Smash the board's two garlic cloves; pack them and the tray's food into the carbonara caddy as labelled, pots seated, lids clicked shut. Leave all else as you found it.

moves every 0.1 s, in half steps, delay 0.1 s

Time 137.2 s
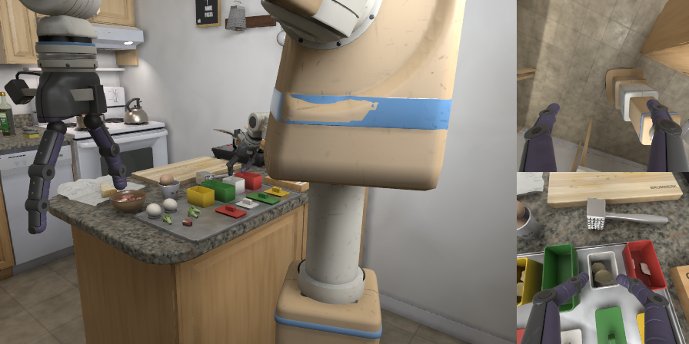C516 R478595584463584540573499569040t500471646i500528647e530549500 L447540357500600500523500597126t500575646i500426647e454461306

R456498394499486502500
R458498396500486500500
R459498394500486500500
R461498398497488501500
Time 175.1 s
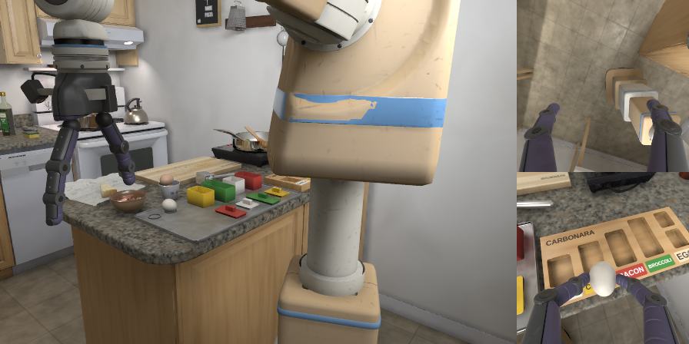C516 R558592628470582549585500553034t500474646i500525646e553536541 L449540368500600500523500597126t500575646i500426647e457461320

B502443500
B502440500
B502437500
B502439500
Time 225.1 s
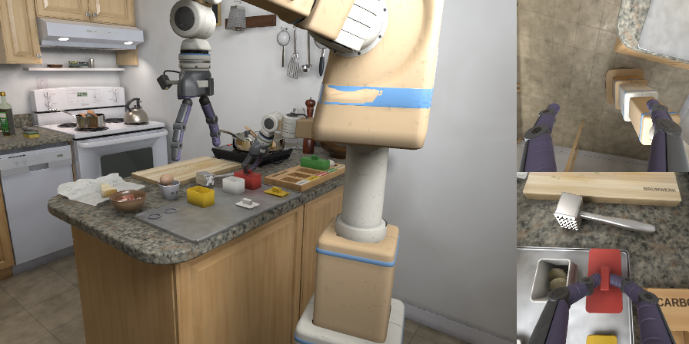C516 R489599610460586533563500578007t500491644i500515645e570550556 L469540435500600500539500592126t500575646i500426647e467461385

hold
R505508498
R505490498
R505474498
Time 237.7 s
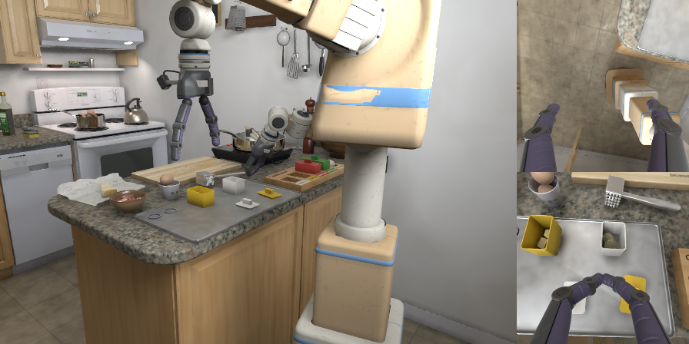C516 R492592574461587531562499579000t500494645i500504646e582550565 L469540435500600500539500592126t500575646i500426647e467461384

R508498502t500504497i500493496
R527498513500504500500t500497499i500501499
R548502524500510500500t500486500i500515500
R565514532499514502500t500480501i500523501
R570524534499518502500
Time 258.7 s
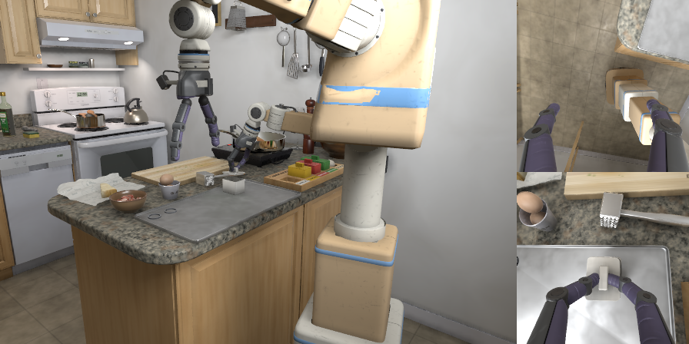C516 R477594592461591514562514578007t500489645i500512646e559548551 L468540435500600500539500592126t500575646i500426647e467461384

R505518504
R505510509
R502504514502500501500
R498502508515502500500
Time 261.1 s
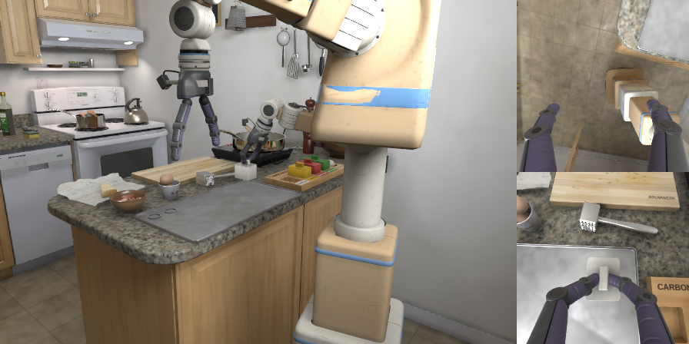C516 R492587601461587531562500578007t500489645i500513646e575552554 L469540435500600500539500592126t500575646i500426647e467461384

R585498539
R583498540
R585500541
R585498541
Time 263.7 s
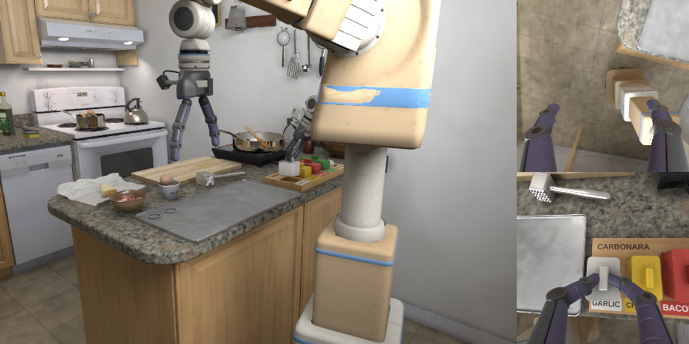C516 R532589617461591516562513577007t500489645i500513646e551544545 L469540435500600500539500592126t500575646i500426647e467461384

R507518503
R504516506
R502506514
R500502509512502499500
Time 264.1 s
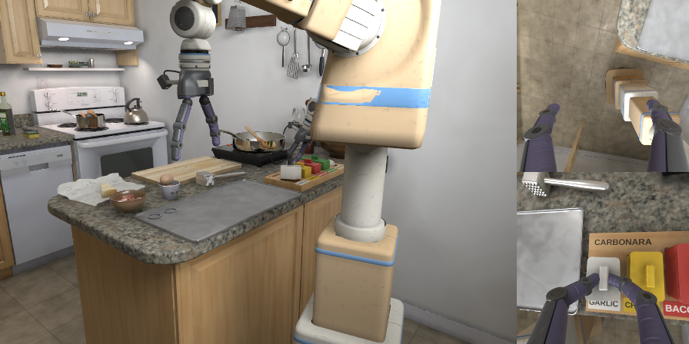C516 R533592619462591514562514577007t500489645i500513646e554546548 L469540435500600500539500592126t500575646i500426647e467461384

R502510492524502500500
R502516477529500500500
R504518478523500502500
R504518482514500502500e584524475
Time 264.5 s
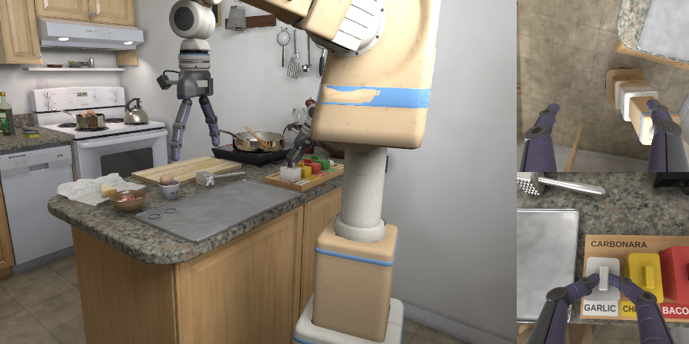C516 R532595617463588529563501578007t500489645i500513646e568552538 L469540435500600500539500592126t500575646i500426647e467461384

R503514493
R501510498
hold
hold
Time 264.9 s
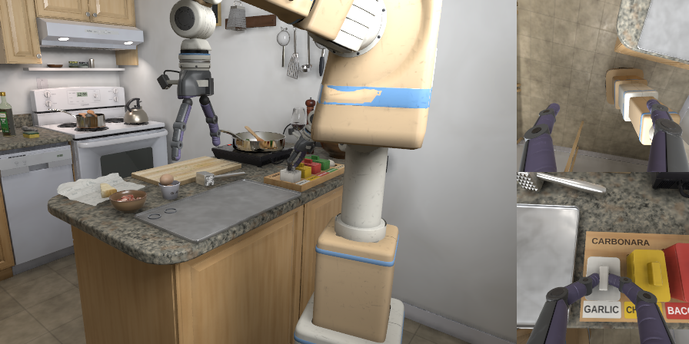C516 R532598616463587531563499578007t500489645i500513646e575554537 L469540435500600500539500592126t500575646i500426647e467461384

hold
hold
hold
Re520502518
Re544506533
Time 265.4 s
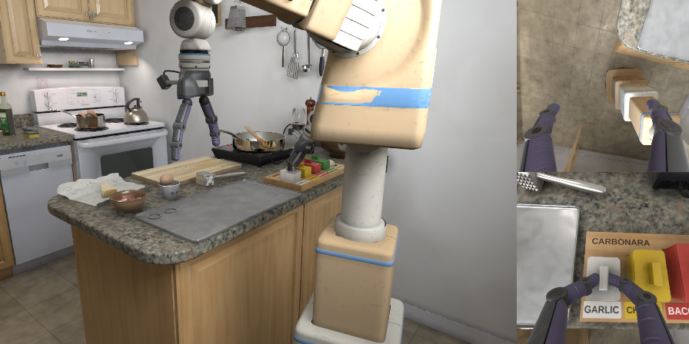C516 R532598616462587531563499578007t500489645i500513646e575554537 L469540435500600500539500592126t500575646i500426647e467461384

Re557504544
Re561500550
Re564496553
Re567490560
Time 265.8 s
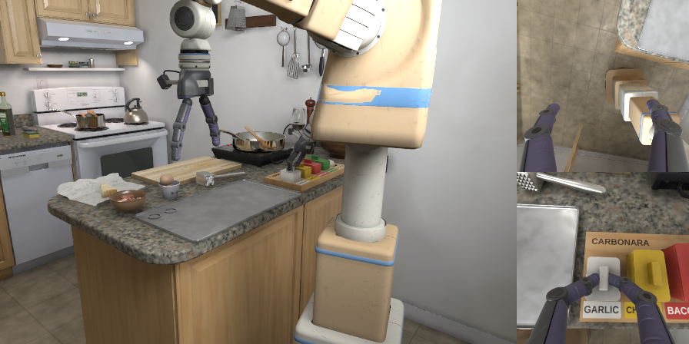C516 R532598616463587532563499578007t500489645i500513646e589554547 L469540435500600500539500592126t500575646i500426647e467461384

Rt500518491i500472485e563484560
Rt500506497i500490496e539488540
R503496499t500499500i500501500
Rt500497500i500503500
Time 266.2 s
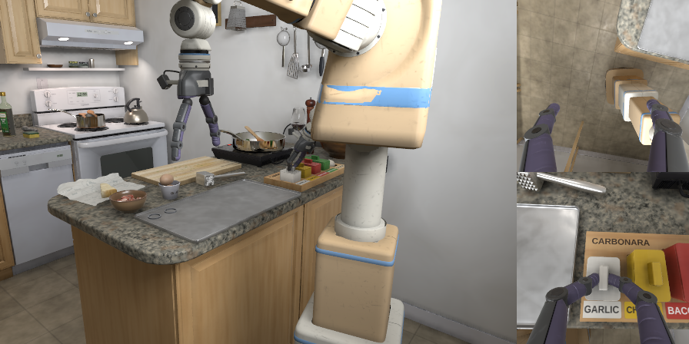C516 R533598616462587531563499578009t500487645i500514646e598552555 L469540436500600500539500592126t500575646i500426647e467461384

Rt500496500i500505500
R502494501t500488500i500512500
R502490501501500503500t500488501
R501474498504500506500t500491501i500507501
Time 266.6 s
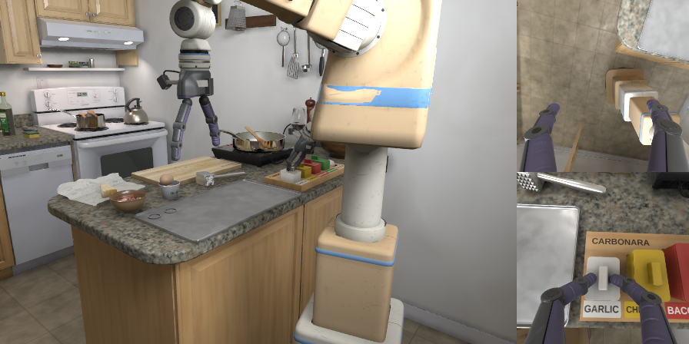C516 R533597616462587531563500578029t500477645i500523646e598552555 L469540436500600500539500592126t500575646i500426647e467461384

R501456494510500511500
R497432488516500518500e518500480
R489416480518500524500e526500481
R484410473518500524500e519500473
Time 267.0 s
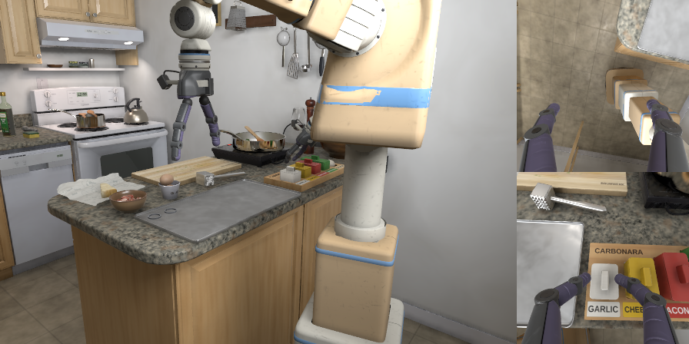C516 R531585614453579539563499578035t500474646i500526647e601552551 L469540436500600500539500592126t500575646i500426647e467461384

R479412468518498524500e509502462
R481426469515500520500e501504459
R484444477513500515500
R492468488507500510500
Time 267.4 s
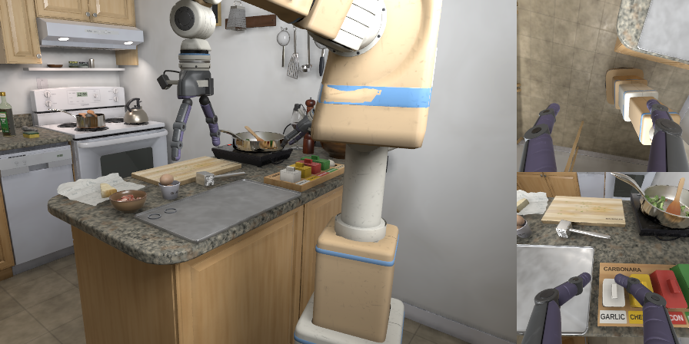C516 R527571609443568547563500578035t500474646i500525647e603553545 L469540435500600500539500592126t500575646i500426647e467461384

R500486496
hold
hold
hold
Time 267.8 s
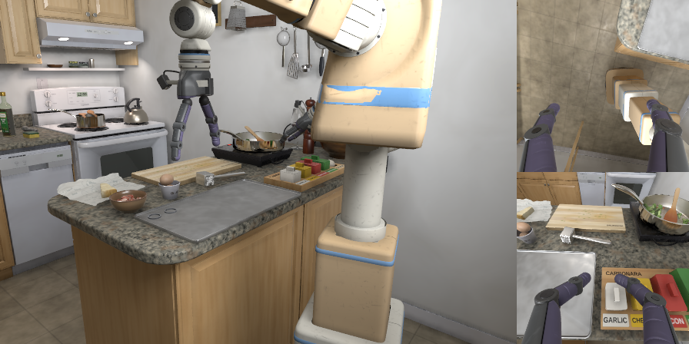C516 R526568608441565548563500578035t500474646i500525647e603553543 L469540436500600500539500592126t500575646i500426647e467461384

hold
hold
hold
hold
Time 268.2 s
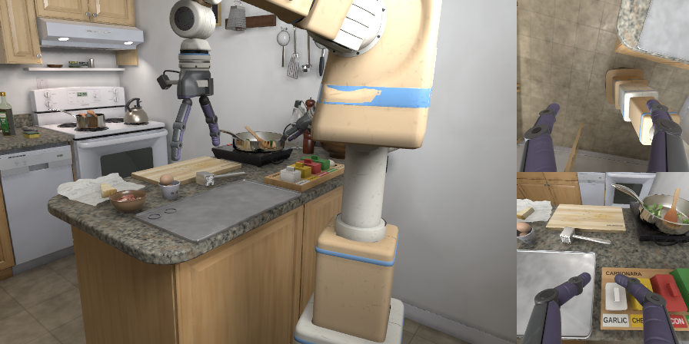C516 R526568608441565548563500578035t500474646i500525647e603553543 L469540435500600500539500592126t500575646i500426647e467461384

hold
hold
hold
hold
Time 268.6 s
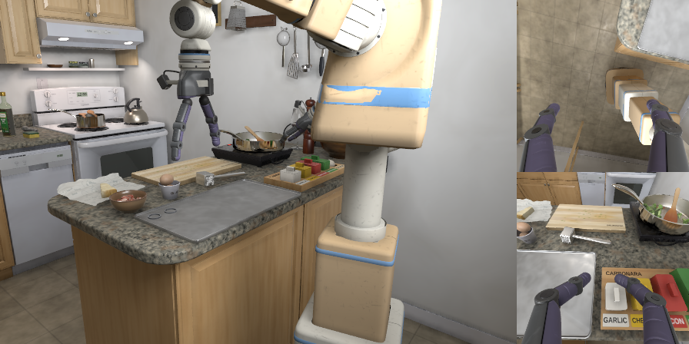C516 R526568608441565548563500578035t500474646i500525647e603553543 L469540435500600500539500592126t500575646i500426647e467461384

done
